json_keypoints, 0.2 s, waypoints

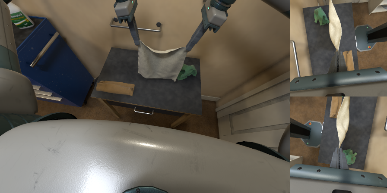R 562 -131 1110, -4 21 -98, 100 0 -5, 2. L 563 117 1109, -4 -21 -98, -100 0 5, 2. Base. Camera 116 9 1471, 41 6 -91, 15 -99 0
{"right": {"points": [567.5, -157.1, 1227.3, 551.3, -131.3, 1110.7, 573.2, -131.4, 1109.7]}, "left": {"points": [568.8, 142.5, 1226.6, 552.4, 117.3, 1109.9, 574.4, 117.3, 1108.9]}, "base": [0.0, 0.0, 0.000]}

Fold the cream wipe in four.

{"right": {"points": [547.4, -165.6, 1227.2, 525.5, -140.5, 1111.4, 548.4, -140.6, 1109.3]}, "left": {"points": [548.4, 142.1, 1223.4, 526.3, 117.1, 1107.6, 549.2, 117.0, 1105.5]}, "base": [-0.2, 0.0, 0.000]}
